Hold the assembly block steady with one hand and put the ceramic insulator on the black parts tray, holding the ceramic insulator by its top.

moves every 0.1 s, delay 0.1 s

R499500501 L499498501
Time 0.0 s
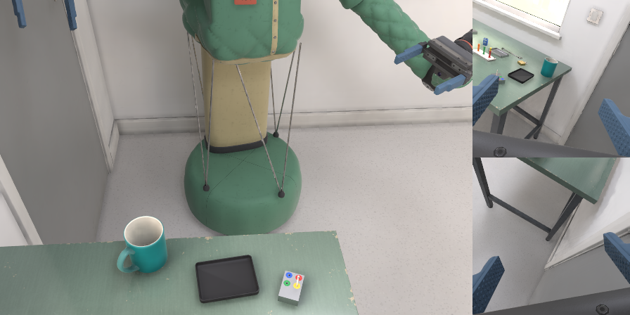C544 R391634498518573434430462439110e486554484 L598644465414507449448491585110e672721585

R499497493499501500500e513495508 L497500499
R500493479496502501500e522487518 L493502496500499499500
R502489467494503501500e530494516 L491503493501498499500
R504488461494503502497e534508507 L491503493501497499500
R504487453493503502500e537516503 L489505490501497499500
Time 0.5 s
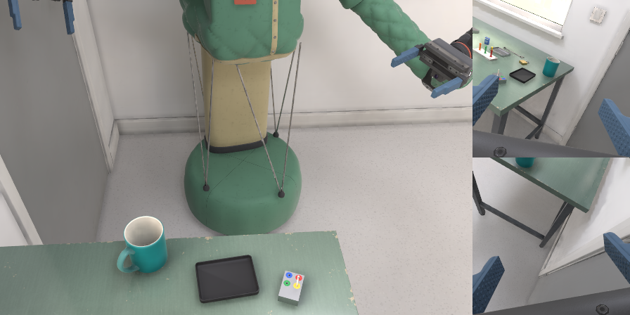C544 R392631486515569429429458444107e495551490 L595645462416508447446490584110e671720583

R506486448493503501493e537518503 L486506488501497498500
R507486446492503500500e535518503 L483507486501496498500
R508486445492503501500e533518503 L481508484502495497500
R506490459494502501500e526520498 L485507488501496498500
R503494480e517523492 L492502495
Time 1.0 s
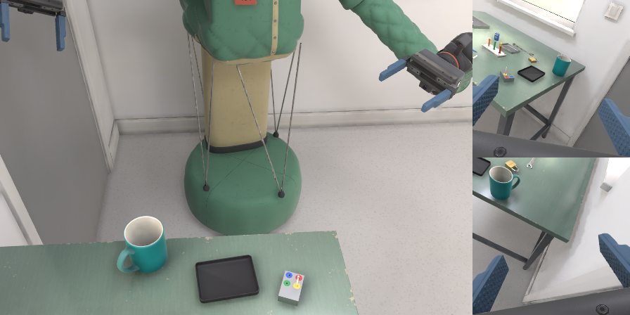C544 R396624460510561421428450452100e509558491 L588650454420512442441490580110e670720578

Re509526486 L497499500
Re507527485
R498500501499500499492e506527485 L499498500500500500494
R502497485498500499500e512525491 L494502495501498499500
R508492464496500500500 L486507487502496498500
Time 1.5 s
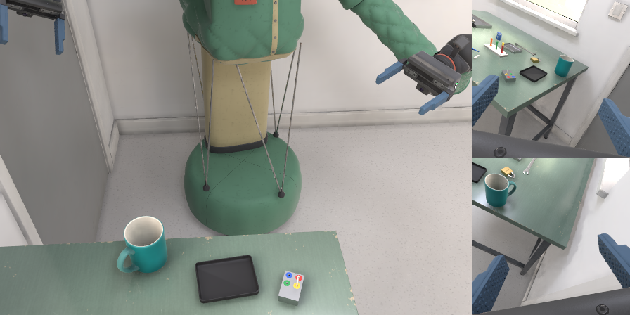C544 R397624457510559420427450453092e512569485 L587650453420513441440491579104e670720577

R509492464e520520499 L486506488
R503496483498500500500e512523492 L492503494
Re506526488 L497499500500499499500
Re505528488
R499499499499500500493e506529489 L498498501500500500496
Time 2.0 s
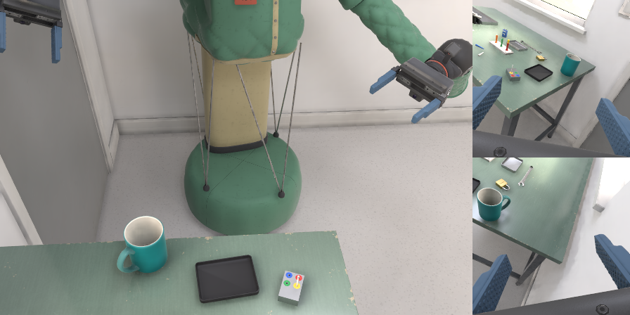C544 R399622447511557418427448455092e516579482 L583652450423515438437491577104e669720574

R505496481498499500500e512523495 L492503493501498499500
R511494463497499499500e517527497 L486508486501496498500
R510495468e515532495 L487506488
R503498486e508533491
R499498499499500500500e503528491
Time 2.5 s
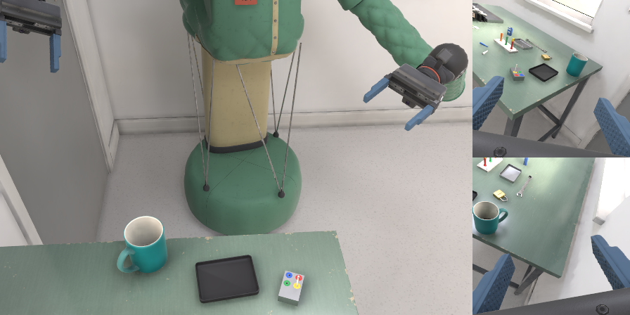C544 R403621436512555417427448455085e520592478 L580655445425517436434491575100e666720570

Re502528491
R501499496499500500492e504528493 L496500499501499500496
R508497475498499500500e511521500 L489505490502497499500
R517496456497498499485e517517505 L482510483502495498492
R523496449497497499500e516531502 L480512480502495497500
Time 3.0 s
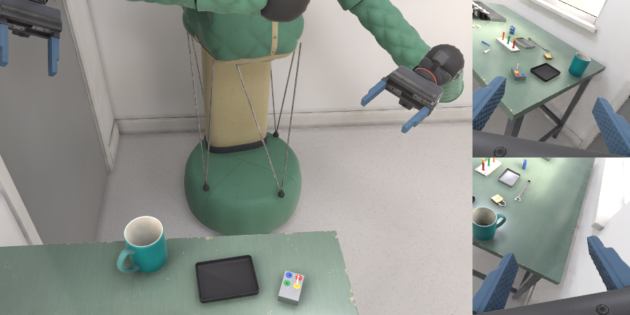C544 R407620427513553416428447456070e523601477 L576657442428519434431490572092e664721567

R525498450498497499492e514555495 L479512480502495497496
R528501451499497499500e509575491 L479511480502494497500
R531503452499496499493e505574493 L479511481502494497496
R534506455499495499500e505570497 L480512481502494497500
R536508459500495499493e502563500 L480511481502495497496
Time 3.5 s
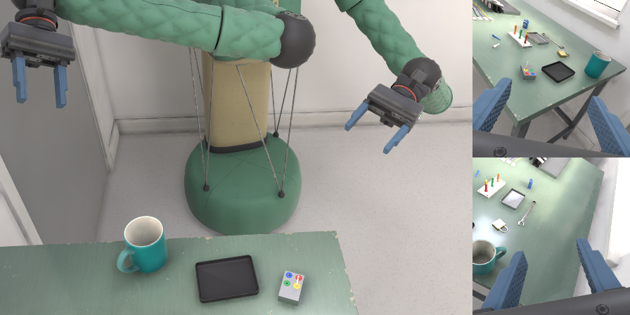C544 R422621401519552417430448452055e527631474 L566664431435525428424491565084e656723557

R539511463501495499500e502559503 L480511481502495497500
R541514466502495500492e503555506 L481511481501494497496
R544517470503495500500e502556508 L480514481502494498500
R546518472504495500493e500554509 L481512480502494498496
R545521477505495500500e499551510 L481512481502495497500
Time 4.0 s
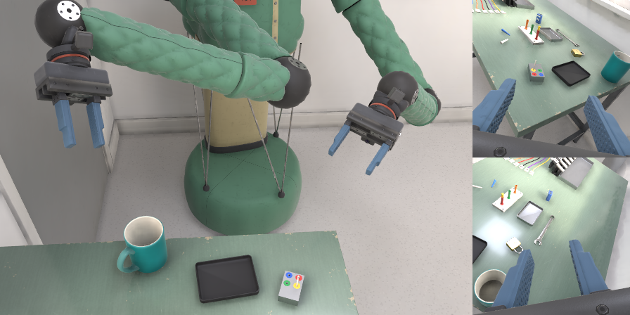C544 R445629384525556422434450443033e527658476 L557671420444530423418492557072e645726548

R546523481505495501492e492553509 L481512481502495497496
R547524485506495501500e487556509 L482513481502494497500
R543524488507495501500e484551508 L483512483502495498500
R524514494504497501500e489529504 L490506490501497498500e501491490
Re494512501 L495500497500499499500e522477494
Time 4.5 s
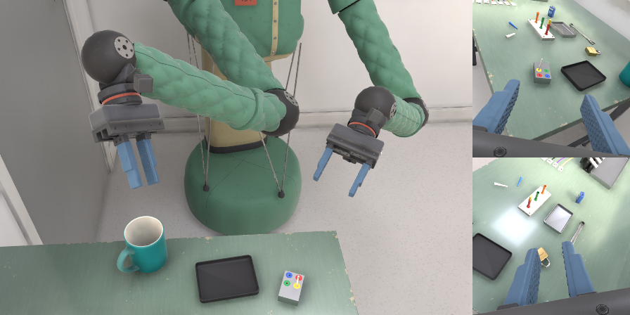C544 R466640376529565430440455433025e523681481 L549678411451535420414494550068e637727541

Le532471496
R499497502 L500498502e530471496
Le528470495
Le527468495
R498499500 Le524469495
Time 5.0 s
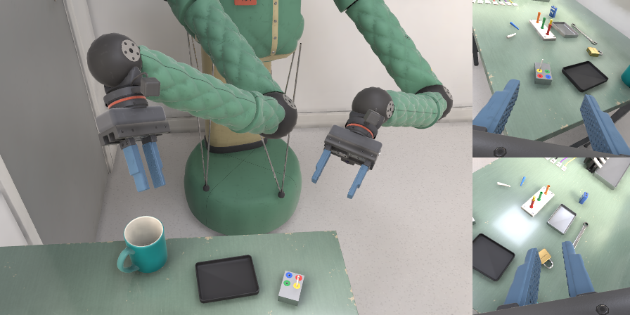C544 R466640376529565430440455433025e523682481 L549678411452535420413494550068e652712539

Le522470495
R498498501e487512497
Re476523496
Re468529495
Re468528496
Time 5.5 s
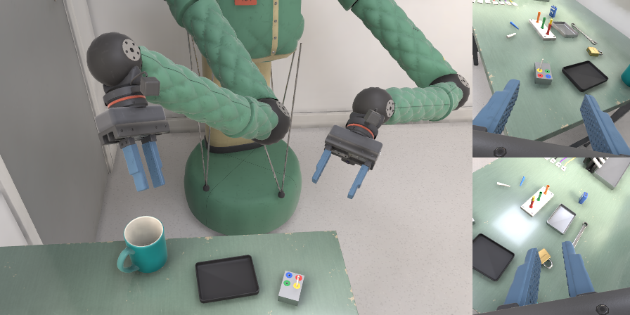C544 R466640376529565430440455434025e515689479 L549678411452535420413494550068e658704538

R498499501e468526496 L498498501
Re466525496 Le500498498
R498499501e465524497
Re464522498
Re464521498 L499499501
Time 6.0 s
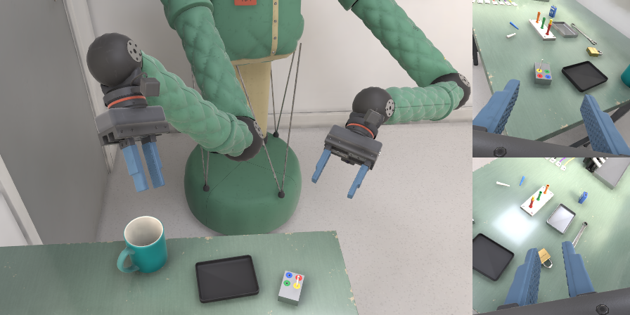C544 R466640376529565430440455434025e498701477 L549678411451535420414494550068e658704538

Re463519498
Re462517498
Re461516499
Re461514499
Re460513499
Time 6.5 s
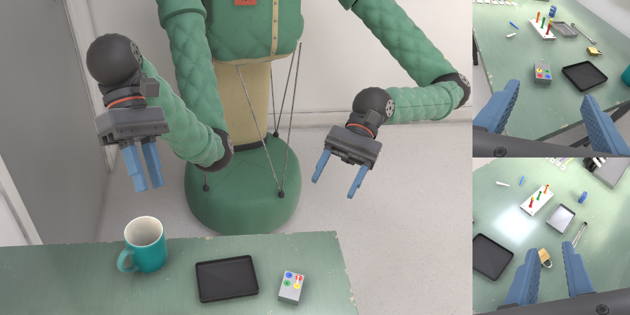C544 R466640376529565430440455434025e479709476 L549678411451535420414494550068e659704538

Re460511500
Re459509500
Re459507501
Re459506501
Re458503501
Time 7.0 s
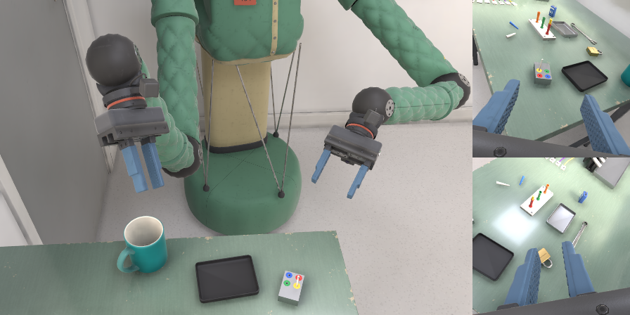C544 R466640376529565430440455434025e458713476 L549678411451535420414494550068e659703538

Re458502501
Re458500502
Re458498502
Re458495502
Re458494503
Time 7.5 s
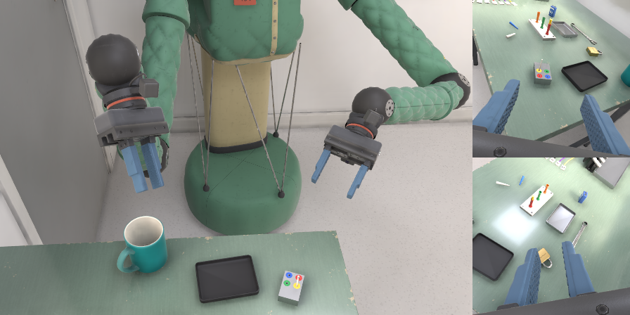C544 R466640376529565430440455434025e436712476 L549678411451535420414494550068e659704538

Re459492503
Re460490503
Re460488503
Re460485504
Re461484504
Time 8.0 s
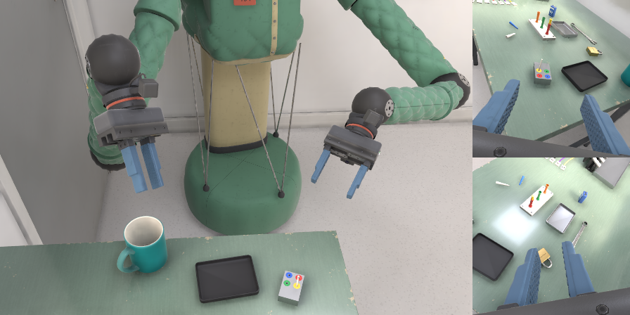C544 R466640376529565430440455434025e414706478 L549678411451535420414494550068e659704538

Re463482504
Re464480504
Re465478504
Re466477504
Re469476504
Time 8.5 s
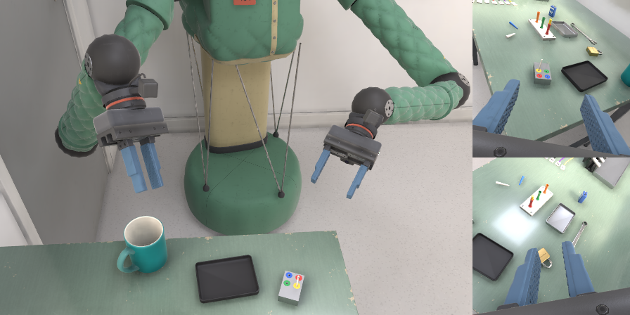C544 R465640376529565430440455434025e394696481 L548678411451535420414494550068e659704538

Re470474504
Re473474504
Re475474504
Re476472504
Re478472504
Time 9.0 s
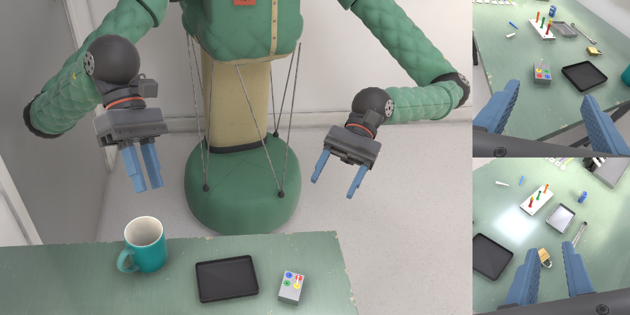C544 R465640376529565430440455434025e378681484 L548678411451535420414494550068e659704538

Re480472504
R502498502500499500495e483473503 L500499501500500500497
R500498500500500500500 L501498501
hold
hold
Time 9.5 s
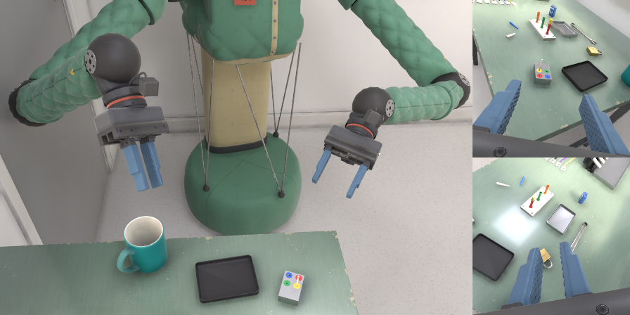C544 R466641376529565430440455433020e374676485 L548677411451535420414494550065e659703538

L501499501
R501498502
R502498502
R509499502501498502500 L499499500
R519502502504495504500 L498501498500499500500
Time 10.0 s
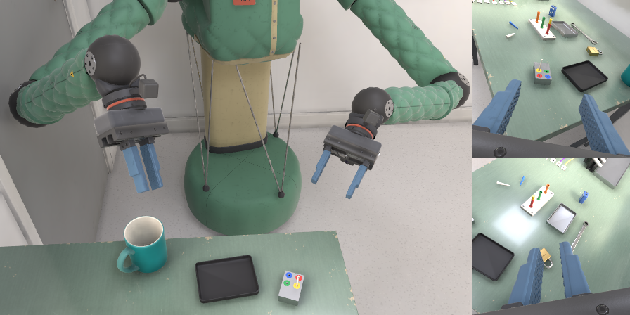C544 R467641376530566431441455432020e375676484 L548678411452535420413494550065e658704538

R531505502507492507500 L496503496
R540509502509490509500e533493475 L495505494501498499500
R546512502510488510500e538490472 L493506491501497499500
R546513502510488510500e540490473 L491507489501497498500
R545514501511488511500 L489509487501497498500
